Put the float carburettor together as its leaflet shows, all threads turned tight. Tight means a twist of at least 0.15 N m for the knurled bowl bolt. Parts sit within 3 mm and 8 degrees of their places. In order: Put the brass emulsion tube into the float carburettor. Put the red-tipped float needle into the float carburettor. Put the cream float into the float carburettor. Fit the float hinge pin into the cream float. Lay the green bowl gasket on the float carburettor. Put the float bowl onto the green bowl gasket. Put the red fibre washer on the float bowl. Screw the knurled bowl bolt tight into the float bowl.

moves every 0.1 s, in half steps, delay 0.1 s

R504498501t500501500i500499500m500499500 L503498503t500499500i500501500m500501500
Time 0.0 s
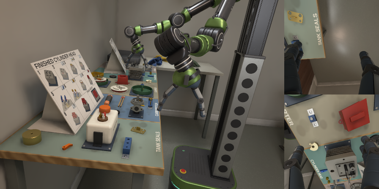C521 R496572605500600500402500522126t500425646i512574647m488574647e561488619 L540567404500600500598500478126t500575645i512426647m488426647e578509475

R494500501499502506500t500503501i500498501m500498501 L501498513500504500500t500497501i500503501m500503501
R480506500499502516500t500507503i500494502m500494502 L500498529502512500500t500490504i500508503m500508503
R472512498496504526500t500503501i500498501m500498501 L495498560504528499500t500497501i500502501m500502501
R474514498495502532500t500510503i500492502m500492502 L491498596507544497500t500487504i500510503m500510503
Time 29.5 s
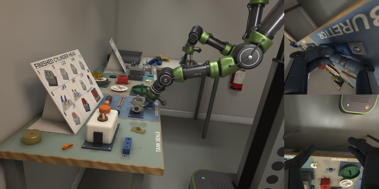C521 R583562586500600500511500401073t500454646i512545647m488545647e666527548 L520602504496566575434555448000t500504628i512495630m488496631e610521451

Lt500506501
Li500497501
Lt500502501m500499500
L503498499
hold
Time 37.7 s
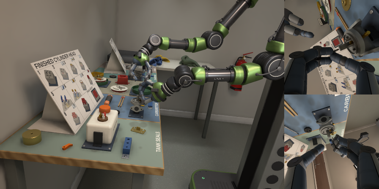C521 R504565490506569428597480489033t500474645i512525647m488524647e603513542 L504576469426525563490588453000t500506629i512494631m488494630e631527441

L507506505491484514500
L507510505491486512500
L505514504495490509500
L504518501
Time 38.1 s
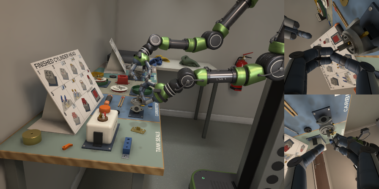C521 R504565490506569428597481489033t500474645i512525647m488524647e603513542 L504577469420522555488585448000t500506629i512494631m488494630e635528442

L504518501
L502516501
L502512501
hold
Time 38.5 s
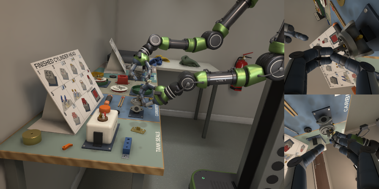C521 R504565490506569428597480489033t500474645i512525647m488524647e603513542 L505580469418522554488584448000t500506629i512494631m488494630e635528442

hold
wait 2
L500502500
L500504500
L499504502
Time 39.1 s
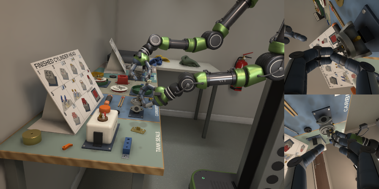C521 R504565490506569428597481489033t500474645i512525647m488524647e603513542 L504581469418522554488584448000t500506629i512494631m488494630e635528442

hold
hold
hold
hold
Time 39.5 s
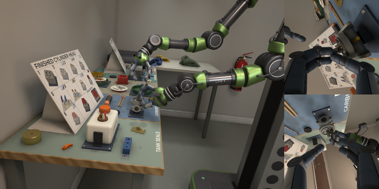C521 R504565490506569428597481489033t500474645i512525647m488524647e603513542 L504581469418522554488584448000t500506629i512494631m488494630e634527442

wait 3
Lt500501500i500500499m500499500
Lt500503500i500498500m500497500
Lt500505500i500496500m500496500
hold
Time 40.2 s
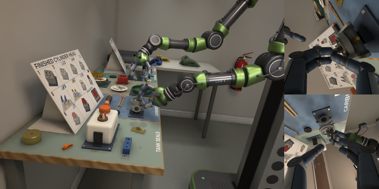C521 R504565490506569428597480489033t500474645i512525647m488524647e603513542 L504581469418522554488584448000t500506629i512494631m488494630e634527442

Lt500504501
Lt500503501
Lt500503501
Lt500503501
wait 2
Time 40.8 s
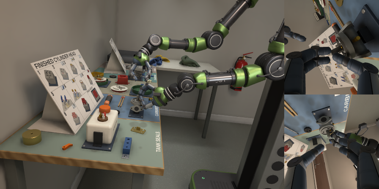C521 R504565490506569428597481489033t500474645i512525647m488524647e603513542 L504581469418522554488584447003t500511629i512490631m488491630e634527442

R507496505501510496500 L503498499
R514492509502522490500 L505492498
R523490517501542479500 L510480495
R534488523501562468500 L515466493
R540488526500578460500 L522452491496502500500t500499500
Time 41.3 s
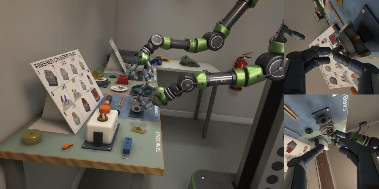C521 R505564491502569428595476480033t500474645i512525647m488524647e606515543 L504581469419522554488584447004t500512630i512490631m488491630e635528442

R541490528497588456500 L526444495488506498500
R538494529492592454500 L528448506474514495500
R538498529487594455500 L525456520460522492500t500499500
R538500529481594454500 L524470533447532488500
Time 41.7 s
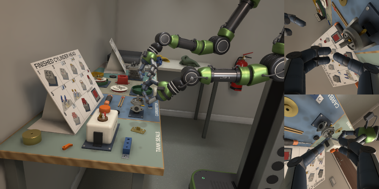C521 R511563495487570429571457444033t500474645i512525647m488524647e616519543 L508573468420525554487582444004t500511630i512490631m488491630e639528442

R538500529476594455500 L521478540438540488500
R538500529471592457500 L519482546437548487500
R538500529467592458500 L521484546438552488500
R539498527460590459500 L520484548443558487500
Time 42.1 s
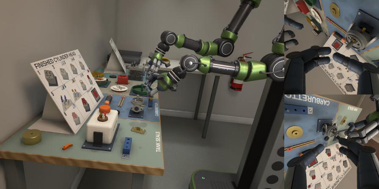C521 R515563498471568432532440427033t500474645i512525647m488524647e622522543 L511570473431544557481566427003t500511630i512490631m488490630e638528442

R541500528455588460500 L520486548445564486500
R541500528448584461500 L518486548452568486500
R540502530446582462500 L518486548456572486500
R540502530441580465500 L518488548463574486500
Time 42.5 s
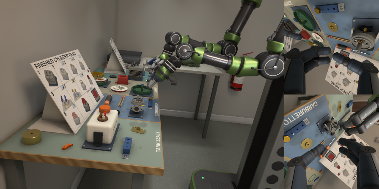C521 R522563503451561437478422441033t500474645i512525647m488524647e629525546 L515568481456568558458542419003t500511630i512490631m488490630e631527444

R540500530436576465500 L520488548470576484500
R539500527431574468500 L519490546476576485500
R539500527427570468500 L518490543482574485500
R539502527423566471500 L516492536488562487500
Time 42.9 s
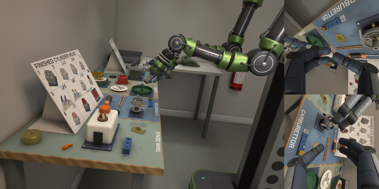C521 R527563508436552443447417485033t500474645i512525647m488524647e638527549 L518567488485581556431533435003t500511630i512490631m488490630e622525447

R539502527421564472500 L511492528493548491500
R541502528416560475500 L509494516496530494500
R539502527413556476500
R539506527410552479500
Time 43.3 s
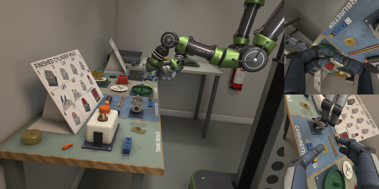C521 R532563512424540448438431537033t500474645i512525647m488524647e650528551 L520566493506585553417534455003t500511630i512490631m488490630e615522449

R539510527409546481500
R536520529410542483500
R534528528415536487500
R529534524433526490500
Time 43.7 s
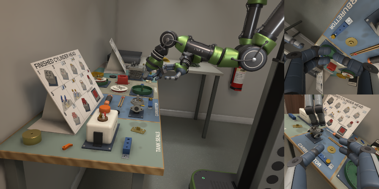C521 R538564516415525454447466578033t500474645i512525647m488524647e661528551 L521566493508585553416534457003t500511630i512490631m488490630e614522450

R523534517451518494500
R515524512
R509514505485506499500
R504504501
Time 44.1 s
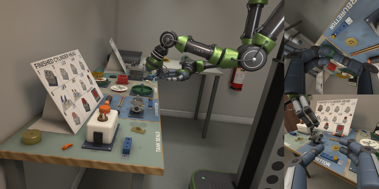C521 R541569519411516458457494590033t500474645i512525647m488524647e664528550 L521566493508585553416534457003t500511630i512490631m488490630e614522450

hold
hold
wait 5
Lt500502502i500498502m500498502
Lt500516512i500484511m500484512
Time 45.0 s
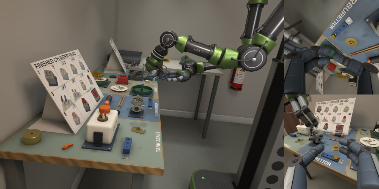C521 R542570520410515459458497591033t500474645i512525647m488524647e664528550 L521566493508585553416534457003t500511630i512490631m488490630e614522450

Lt500540519i500461518m500461519
Lt500555514i500447514m500447514
Lt500548503i500453504m500453504
Lt500528497
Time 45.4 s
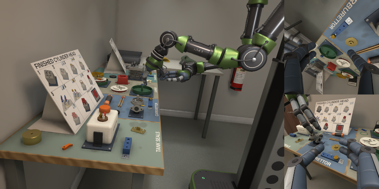C521 R542570520410515459458497591033t500474645i512525647m488524647e664528550 L521566493508585553416534457092t500556649i512447650m488447650e614522450

Lt500512497i500486497m500486497
hold
hold
L502500501t500498501i500503501m500502501
L501500503t500490504i500509503m500508503
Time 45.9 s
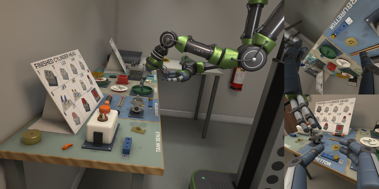C521 R542570520410515459458497591033t500474645i512525647m488524647e664528550 L521566493508585553416534457126t500575646i512426646m488426647e614522450

L502500505t500495500i500505500m500505500
L502500507i500503499
L503500510i500501498m500500498
L503500510t500498499i500503499m500502499
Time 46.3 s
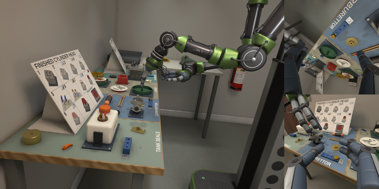C521 R542570520410515459458497591033t500474645i512525647m488524647e664528550 L521567494508585553416534457119t500569646i512433647m488432647e614522450

L503502510t500497499i500504499m500503499
L503502510t500496500i500505500m500504500
L503502510t500496500i500504500m500504500
L503500510t500495500i500506500m500505500
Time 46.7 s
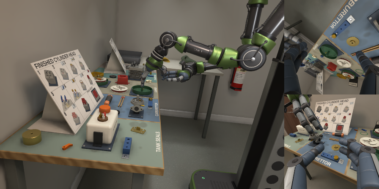C521 R542570520410515459458497591033t500474645i512525647m488524647e664528550 L521567496508585553416534457112t500566646i512437646m488436647e614522450

L503500510m500505500
L503502510t500496500i500505500m500505500
L503502510t500496500i500504500m500505500
L503502510t500496500i500506500m500505500
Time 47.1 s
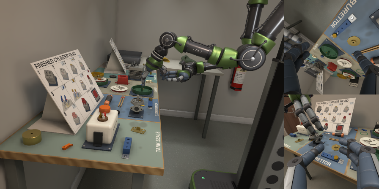C521 R542570520410515459458497591033t500474645i512525647m488524647e664528550 L521567497508585553416534457101t500561646i512443646m488442647e614522451

L503502510t500496500i500504500m500505500
L503502510t500496500i500506500m500505500
L503502510t500496500i500504500m500505500
L503502510t500496500i500506500m500505500
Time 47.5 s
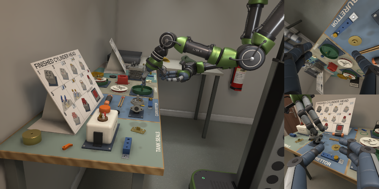C521 R542570520410515459458497591033t500474645i512525647m488524647e664528550 L521568499508585553416534457090t500556646i512449646m488448647e614522451

L503504510t500496500m500505500
L503504510t500496500i500505500m500505500
L503504510t500496500m500505500
L503502510t500492500i500505500m500505500
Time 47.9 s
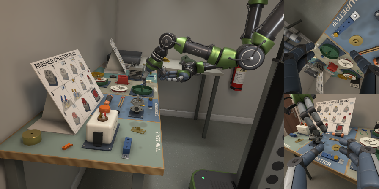C521 R542570520410515459458497591033t500474645i512525647m488524647e664528550 L521569500508585553416534457080t500551646i512455646m488453647e613522452

L503504510t500495500m500505500
L503504510t500495500i500505500m500505500
L503504510t500495500i500504500m500505500
L502504507i500505500m500505500
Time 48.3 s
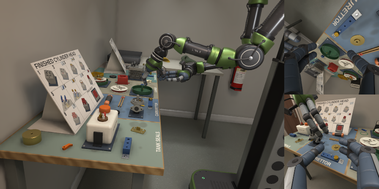C521 R542570520410515459458497591033t500474645i512525647m488524647e664528550 L521570502508585553416534457068t500545646i512459646m488459647e613522452

L502504507t500495500i500505500m500505500
L502506507t500495500i500505500m500505500
L504506508t500495500i500505500m500505500
L504506508t500495500i500505500m500505500
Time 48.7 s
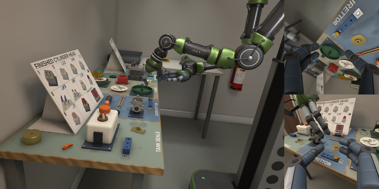C521 R542570520410515459458497591033t500474645i512525647m488524647e664528550 L521570503508585553416534457057t500539646i512465646m488465647e613521453

L504506508t500495500i500505500m500505500
L502506507t500495500i500505500m500505500
L502506507t500495500i500505500m500505500
L502506507t500495500i500505500m500505500
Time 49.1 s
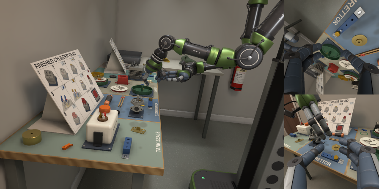C521 R542570520410515459458497591033t500474645i512525647m488524647e664528550 L521572505508585553416534457045t500533646i512470646m488470647e613521453

L502506507t500494500i500505500m500505500
L502506505t500494500i500505500m500505500
L502506505t500494500i500505500m500505500
L502508505t500495499i500503500
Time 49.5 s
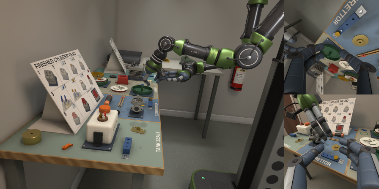C521 R542570520410515459458497591033t500474645i512525647m488524647e664528550 L521573506508585553416534457033t500526646i512476646m488476647e613521454

L502508505t500485495i500511497m500512497
L502508505t500495500i500504500m500505500
L502508505t500498501i500503501m500504501
L502510505t500500502i500502501m500502501
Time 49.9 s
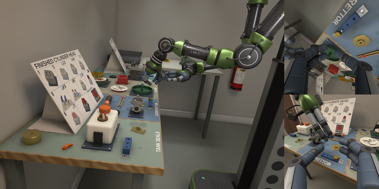C521 R542570520410515459458497591033t500474645i512525647m488524647e664528550 L521574507508585553416534457016t500517644i512483645m488484646e613521454

L502516505t500498501i500503501
L504524506t500493498i500505499m500506498
L504546506t500499500i500502500m500501500
L502564505t500494498i500505499m500505499
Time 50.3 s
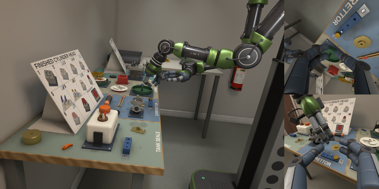C521 R542570520410515459458497591033t500474645i512525647m488524647e664528550 L521577508508585553416534457010t500514645i512486646m488487646e612521454

L502572505t500502501i500500501m500499501
L501566503
L502544501
L503524499i500499500
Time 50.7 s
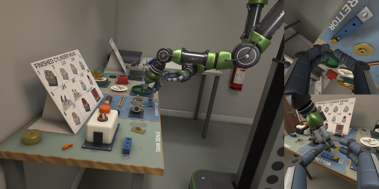C521 R542570520410515459458497591033t500474645i512525647m488524647e664528550 L521587508508585553416535457010t500514645i512487647m488487646e611520455

Lm500499500
R503498497
hold
hold
